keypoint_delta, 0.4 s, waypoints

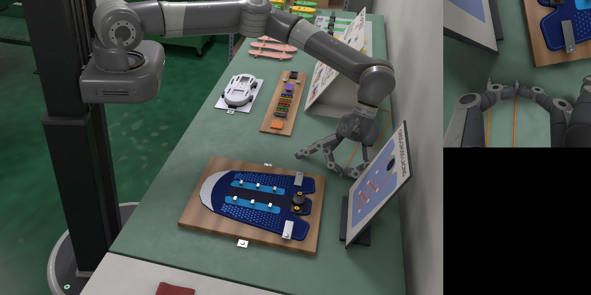R 357 759 982, -24 93 -29, -87 -7 48, 1, tips 0 -14 158, 30 125 157, 0 10 161, -30 125 157. Base. Camera 1566, 1 57 82, 100 -2 0

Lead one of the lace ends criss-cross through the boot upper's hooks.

R500492500496499502504500498t500516489i500493506m500474480r500493506 B500500500
